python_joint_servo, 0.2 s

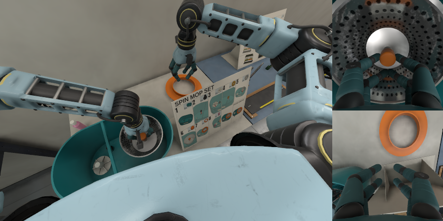R joints 94 50 -85 107 -86 98 -33, 457 -195 252, 0 -2 -100, 0 -100 2, 24, tips 18 -20 131, 19 20 131, -19 21 131, -19 -21 132. L joints 106 23 -114 131 -90 67 -165, 285 39 141, 0 0 -100, 0 100 0, 26, tips 18 21 131, 19 -21 131, -19 -5 126, -19 7 126. Torso joints 714. Base. Camera 116 -19 612, 45 -14 -88, -29 -96 0
right.servo_j([1.633, 0.876, -1.477, 1.867, -1.502, 1.707, -0.574])
right.gripper.move(0.024)
right.move_thumb(0.018, -0.020, 0.131)
right.move_index(0.019, 0.020, 0.131)
right.move_middle(-0.019, 0.021, 0.131)
right.move_ring(-0.019, -0.021, 0.132)
left.servo_j([1.859, 0.395, -1.996, 2.282, -1.569, 1.163, -2.884])
left.gripper.move(0.026)
left.move_thumb(0.018, 0.021, 0.131)
left.move_index(0.019, -0.021, 0.131)
left.move_middle(-0.019, -0.005, 0.126)
left.move_ring(-0.019, 0.007, 0.126)
torso.move(0.714)
base.move(0.000, 0.000, 0.000)

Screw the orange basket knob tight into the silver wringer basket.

right.move_middle(-0.019, 0.020, 0.132)
right.move_ring(-0.019, -0.020, 0.132)
left.servo_j([1.860, 0.406, -1.997, 2.290, -1.571, 1.165, -2.729])
left.gripper.move(0.031)
left.move_thumb(0.018, 0.025, 0.131)
left.move_index(0.019, -0.025, 0.131)
left.move_middle(-0.019, -0.009, 0.126)
left.move_ring(-0.019, 0.011, 0.126)
